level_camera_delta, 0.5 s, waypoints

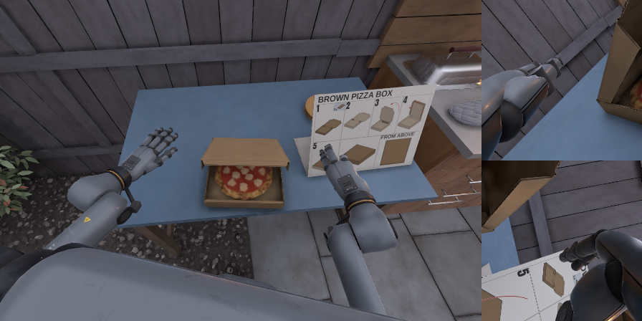R 282 527 330, 37 59 71, -54 -49 69, 96, tips 17 -13 122, 29 105 124, 6 107 125, -13 41 66. L -245 563 366, 22 87 44, -37 50 -79, 28, tips 58 -103 74, 33 -143 96, 6 -153 101, -22 -144 97. Base. Head 12 56. Camera 1503, 0 83 56, 100 0 0

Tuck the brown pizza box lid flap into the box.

R482488518478513528500t500500500i501501500m500500500r500500500 L527501537444486463499t499500500i500500500m500501501 B500500500
